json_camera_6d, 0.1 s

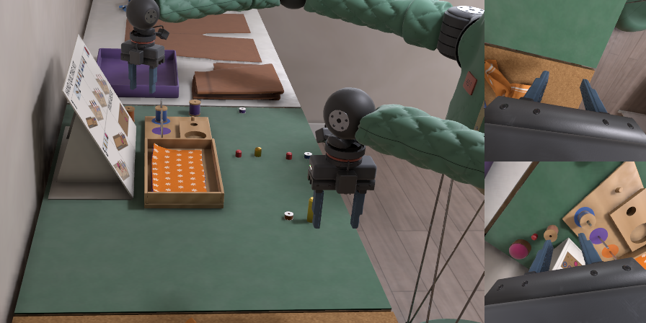R -274 -207 2225, -5 90 43, 92 21 -32, 48. L 169 106 1456, -6 90 43, 99 1 12, 59. Camera 891, 6 -90 -43
{"right": {"position": [-0.274, -0.207, 2.225], "rotation": [0.380, -0.383, 0.842, 0.923, 0.211, -0.321], "gripper": 0.048}, "left": {"position": [0.169, 0.106, 1.456], "rotation": [-0.108, -0.434, 0.894, 0.992, 0.008, 0.123], "gripper": 0.059}}

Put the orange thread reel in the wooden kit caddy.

{"right": {"position": [-0.289, -0.208, 2.227], "rotation": [0.504, -0.343, 0.792, 0.862, 0.261, -0.435], "gripper": 0.048}, "left": {"position": [0.169, 0.106, 1.456], "rotation": [-0.107, -0.435, 0.894, 0.992, 0.009, 0.123], "gripper": 0.059}}
